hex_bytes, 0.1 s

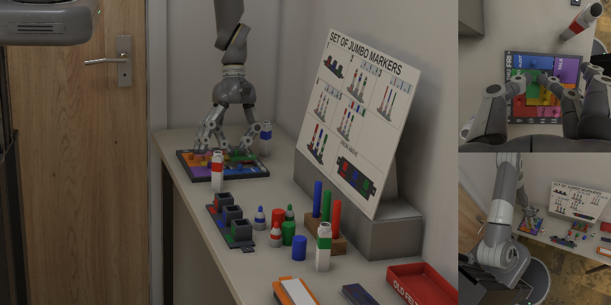R 34 625 1728, 5 94 -34, -96 -4 -27, 7, tips 0 -17 175, 30 95 176, 0 14 178, -30 95 176. Base. Camera 691, 1 35 94, 100 -3 0

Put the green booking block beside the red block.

7F17FE82C800800800FFF800800800800800800800800800800800800800800800
